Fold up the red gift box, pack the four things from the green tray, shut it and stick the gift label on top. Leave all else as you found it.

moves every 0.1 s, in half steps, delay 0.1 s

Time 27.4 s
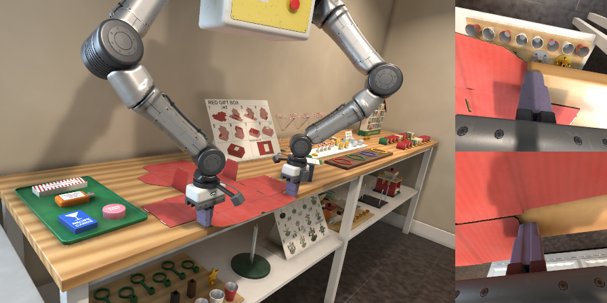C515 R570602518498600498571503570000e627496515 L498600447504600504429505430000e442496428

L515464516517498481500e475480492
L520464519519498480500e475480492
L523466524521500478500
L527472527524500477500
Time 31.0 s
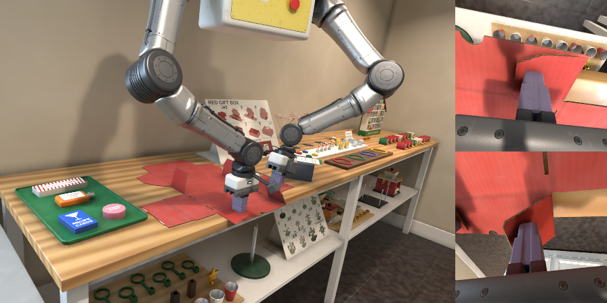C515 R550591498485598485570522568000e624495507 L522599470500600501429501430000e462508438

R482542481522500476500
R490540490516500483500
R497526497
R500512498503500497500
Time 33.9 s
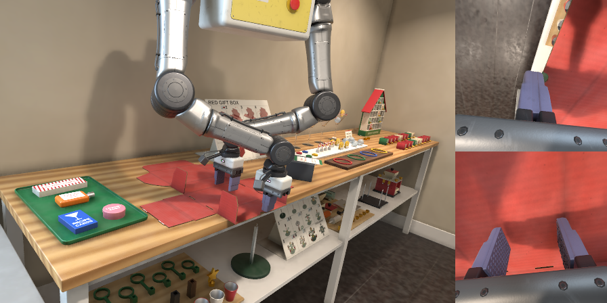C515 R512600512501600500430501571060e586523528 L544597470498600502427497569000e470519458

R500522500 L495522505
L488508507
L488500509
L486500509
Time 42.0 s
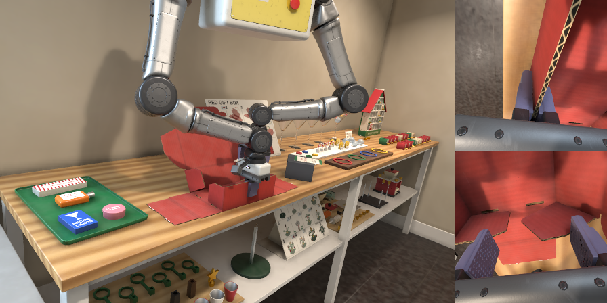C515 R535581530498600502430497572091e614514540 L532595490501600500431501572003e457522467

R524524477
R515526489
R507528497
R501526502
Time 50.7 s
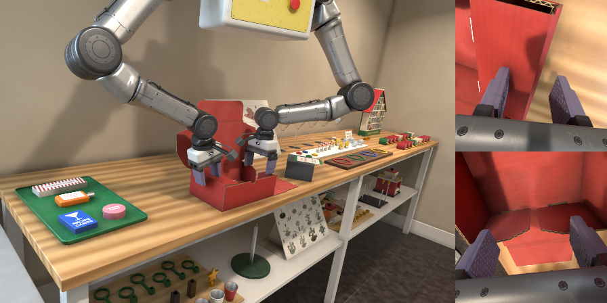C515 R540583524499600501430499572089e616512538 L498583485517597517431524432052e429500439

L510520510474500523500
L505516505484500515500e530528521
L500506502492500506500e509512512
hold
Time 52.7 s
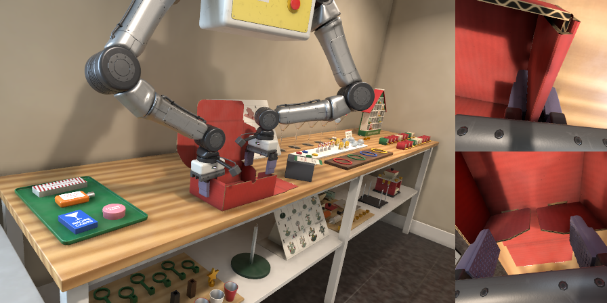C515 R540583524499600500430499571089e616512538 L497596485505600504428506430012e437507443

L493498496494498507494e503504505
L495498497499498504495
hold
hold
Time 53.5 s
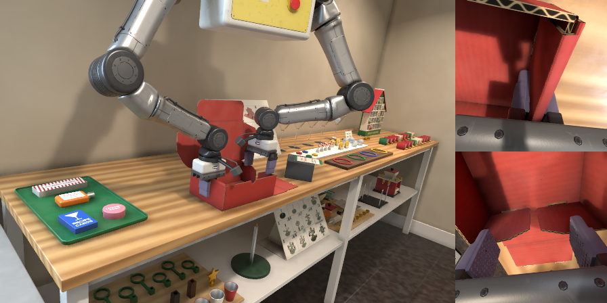C515 R540583524499600500430499571089e616512538 L497596485500600499428499431008e438509445

L494504499
L494518499
L494526499502498500500
L495532497502498500509
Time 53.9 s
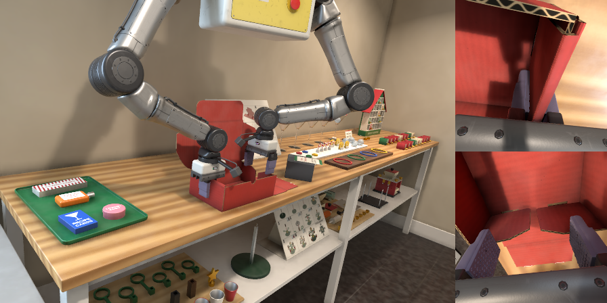C515 R539583524499600500430499571089e616512538 L497597484500600499428500430009e438509445

L495532497
L493528496
hold
hold
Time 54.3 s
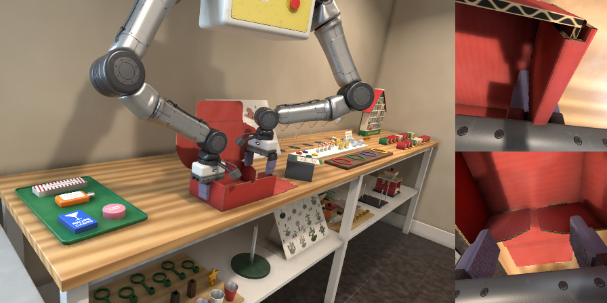C515 R539583524499600501430499571089e616512538 L496598484500600500428500430010e439509445

hold
R504500507 L493518496500498502490
R508478510499504498460 L493510496
R515476514498522500460 L493506496
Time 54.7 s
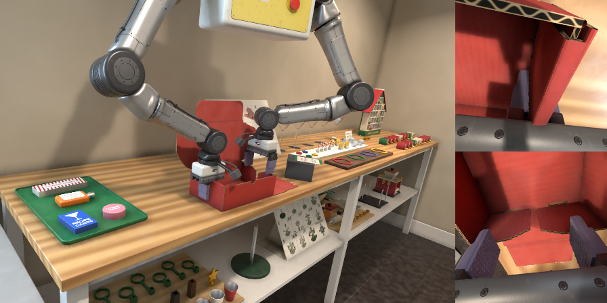C515 R540583525500600501430499571090e617512538 L496598484500600500428500430010e439509445

R524488522498544500460 L493504496
R531506534498554500460 L488504489500500500500
R532516540500556500460 L480504481
R529520533500556500460 L472504471
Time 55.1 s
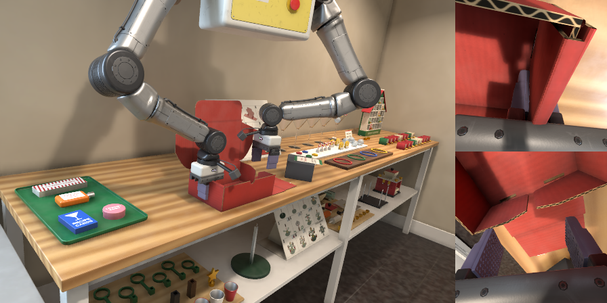C515 R545580530500600499452501588074e622508536 L495598484500600500429500430009e438509444

R523518526498554500460 L465504465
R521518523498554501460 L463504465
R523522526500556500460 L468504470
R527524527500556500462 L479504477
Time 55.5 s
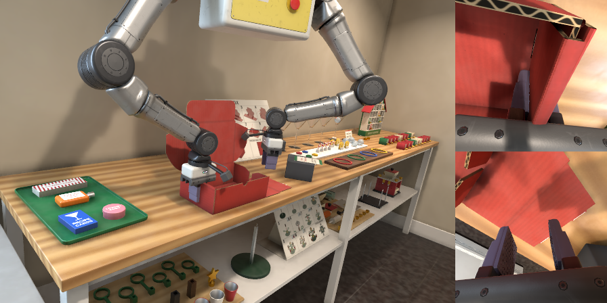C515 R550584536499600498491502600038e625505532 L489598477500600500429500430009e433504441

R526524529500556500500 L485504484e485494501
R526524529498554500500 L492510492
R524524530498554500500 L496516499
R526526529498554500500
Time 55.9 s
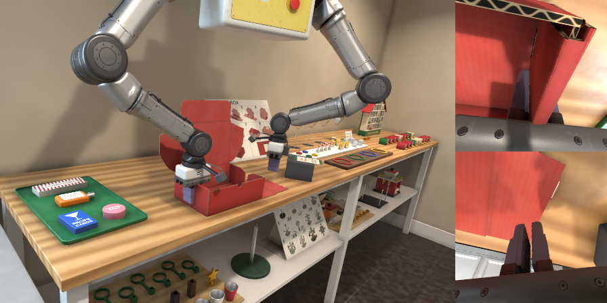C515 R556589542499600498532503595002e626502527 L486598474500600500429500430009e430502440

R527526527500554500500 L498518500
R523532524500546500500
R516536518500534500500
R506538510500518500500
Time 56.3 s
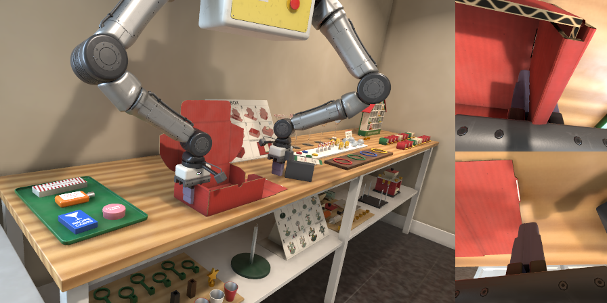C515 R561595548498600497566503575000e624502522 L486598474500600500429500430009e430502440

R500536500
R492524492
R489508487
R485500484
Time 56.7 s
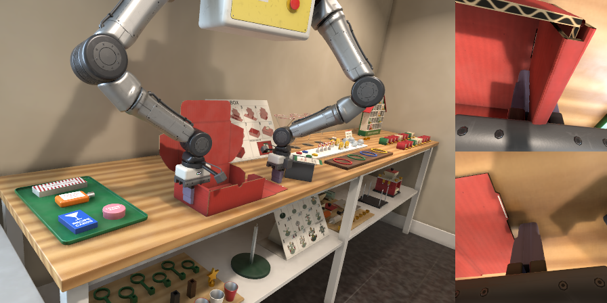C515 R561602548498600498572503570000e620505521 L486598474500600500429500430009e430502440

R489500487
R496500493
R497500495
hold
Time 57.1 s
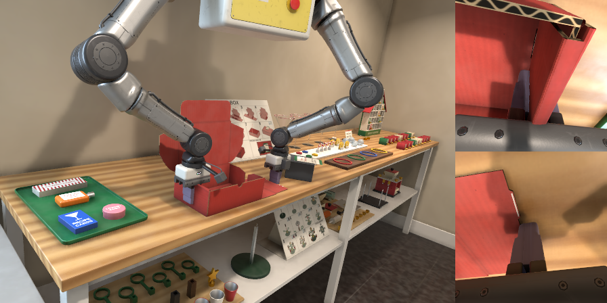C515 R559602546498600498571503570000e619506519 L486598474500600500429500430009e430502440

hold
R495492495498500501500
R494482492495500505500
R490472490492500508500
R489466487487500513500
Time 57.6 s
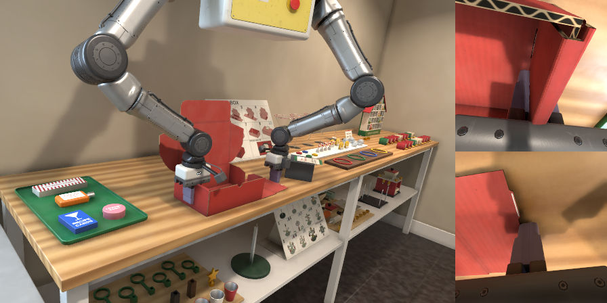C515 R559600546497600497571504570000e620505519 L486598474500600500429500430009e430502440

R483462484481500518500
R480462481479500520500
R477466476479500522500
R472470471478500524500
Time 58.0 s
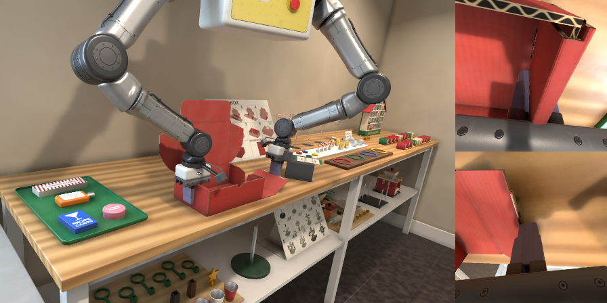C515 R557593544487598486570519569000e625502523 L486598474500600500429500430009e430502440

R463478463476500525500
R457492455473500527500
R457528457479500522500
R471554475487500513500
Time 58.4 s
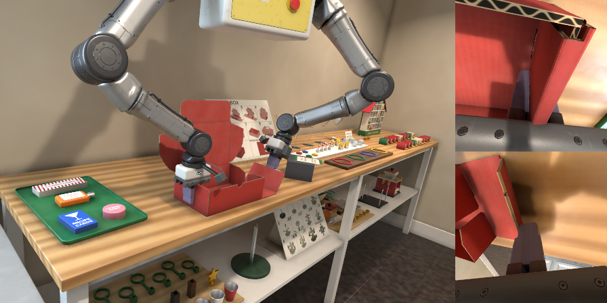C515 R551588538470591470565542563000e628501528 L486598474500600500429500430009e430502440

R476552478492500508500
R470550469
R493498496500500500510 L493498496500500500500
R521462525502500499505
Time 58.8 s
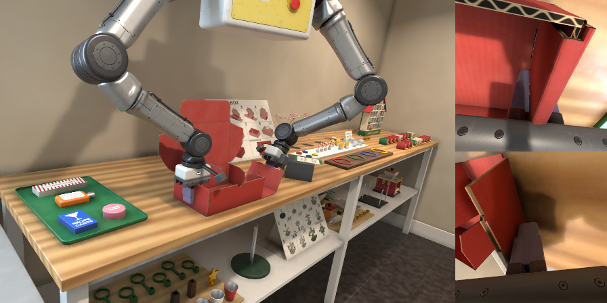C515 R547597533464586464562551560000e624505530 L485598474500600500429500430009e430502440

hold
R497500497500500500500
hold
hold
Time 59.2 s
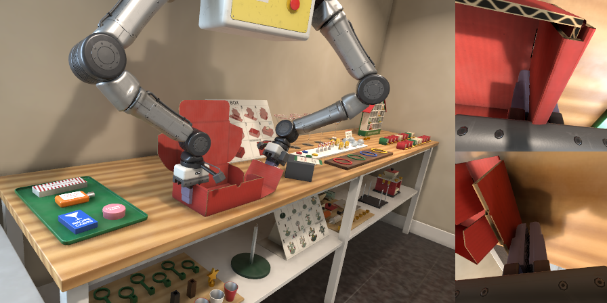C515 R549592536465587465562550561002e627503531 L484598473500600500429499430009e429502440

hold
R493496494 L500508500
R487494487 L500514500
R482502479 L500514500
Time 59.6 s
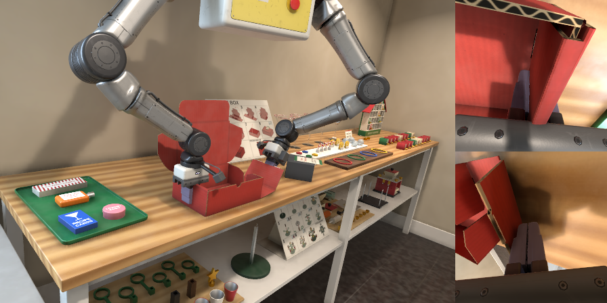C515 R549591536465587465562549561000e627503531 L485598473500600500429500430009e430502440

R480512479
R480508479
R482498481
R482484481
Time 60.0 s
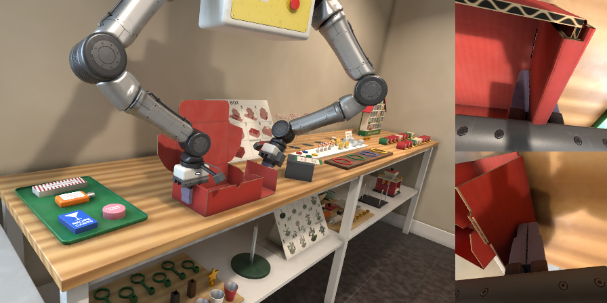C515 R545592532465587465562549561000e624504527 L485598473500600500429499430009e430502440

R482474481500500502540
R482472481500500502540
R484476482500500500540
R489484487500500500540
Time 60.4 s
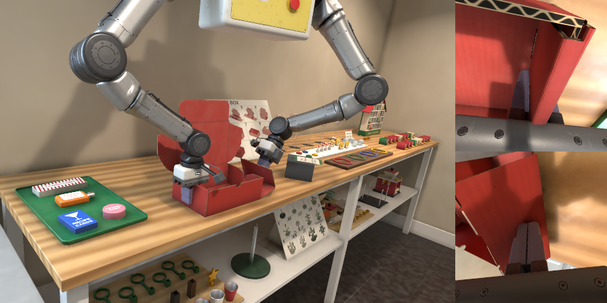C515 R541588529464587465562550561000e623504524 L485598473500600500429499430009e430502440

R495494495500500500540
R500500500500500500540
R500500500500500500535
hold
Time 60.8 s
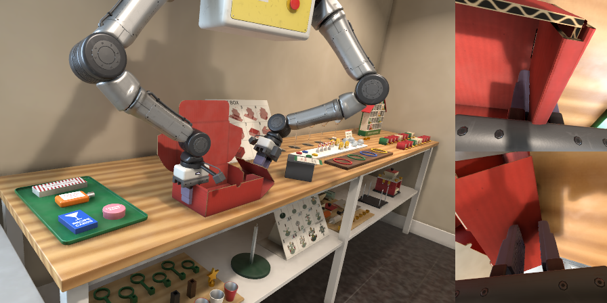C515 R539586527465587465562549561025e623504522 L485598473500600500429499430009e430502440

hold
hold
R499500498
R487496487
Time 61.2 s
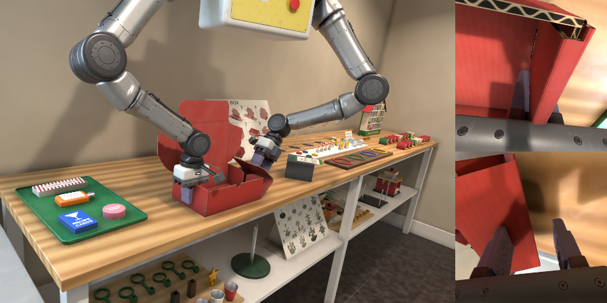C515 R539585527465587465562549561051e623503522 L485598473500600500429499429009e430502440

R474490471
R465492465
R465498465500500498500
R470500470510500490500
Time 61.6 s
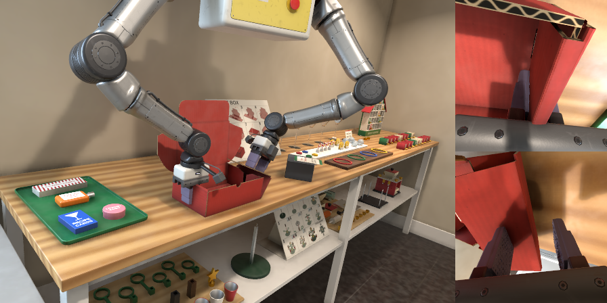C515 R534584522465587465562550561051e620504518 L485598473500600500429499430009e430502440

R477500476521500480500
R478498479524502475500
R480498479525502473500
R482498481527500473500
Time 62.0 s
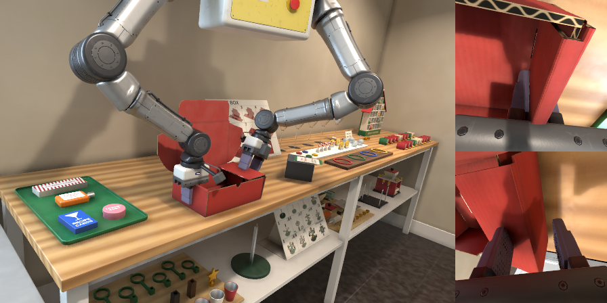C515 R529583516475594475567535566052e611504507 L485598473500600500429499430009e430502440

R483502484527500473500
R487514487526500475500
R490522490524500477500
R495516495516500485500
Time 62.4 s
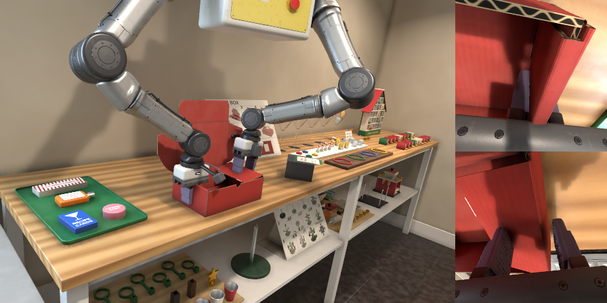C515 R525584513493600494571509570051e599503496 L485598473500600500429499430009e430502440

R500506500506500493500
hold
hold
R504520501500500500494
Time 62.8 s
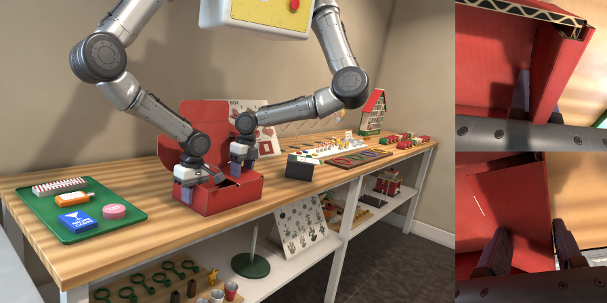C515 R524586512500600500571500570052e595503493 L485598473500600500429499430009e430502440

R507538504500500500490
R509544506
R507540506500500500488
R505530505
